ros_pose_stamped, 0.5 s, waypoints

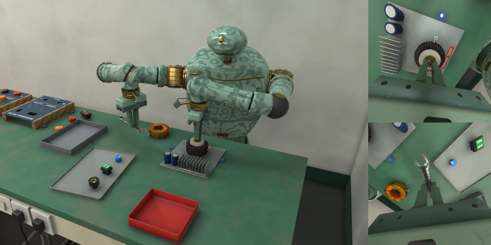R 499 -353 131, 0 0 -100, 77 -63 0, 13. L 480 -96 89, 0 0 -100, -98 21 0, 12. Base. Camera 1553 11 694, -88 -13 -45, -15 99 0
right_pose: {position: {x: 0.4990, y: -0.3531, z: 0.1309}, orientation: {x: 0.904, y: 0.428, z: 0.000, w: 0.001}}
right_gripper: {position: 0.0133}
left_pose: {position: {x: 0.4803, y: -0.0957, z: 0.0889}, orientation: {x: 0.627, y: -0.779, z: 0.000, w: 0.002}}
left_gripper: {position: 0.0122}
base: {forward: 0.0000, left: 0.0000, turn_left: 0.000}

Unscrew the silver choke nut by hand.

right_pose: {position: {x: 0.4989, y: -0.3532, z: 0.1311}, orientation: {x: 0.904, y: 0.428, z: 0.000, w: 0.001}}
right_gripper: {position: 0.0000}
left_pose: {position: {x: 0.4794, y: -0.0965, z: 0.0873}, orientation: {x: 0.820, y: -0.573, z: 0.000, w: 0.008}}
left_gripper: {position: 0.0000}
base: {forward: 0.0001, left: 0.0000, turn_left: 0.000}
